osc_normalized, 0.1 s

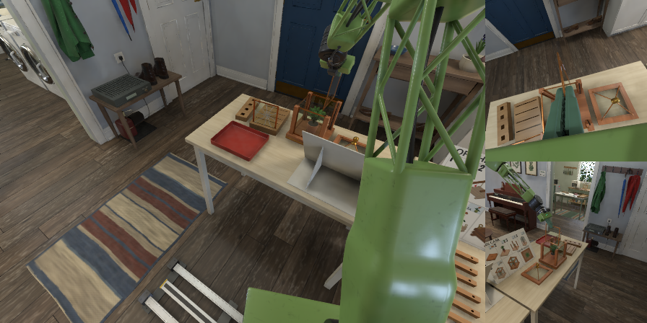R 981 -18 1133, 66 -31 -69, -43 -90 0, 2. Base. Camera 19 209 1556, 68 13 -73, 18 -98 0

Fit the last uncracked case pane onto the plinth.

[0.000, 0.000, 0.000, 0.000, 0.000, 0.000, 1.00, 0.000, 0.000, 0.000]
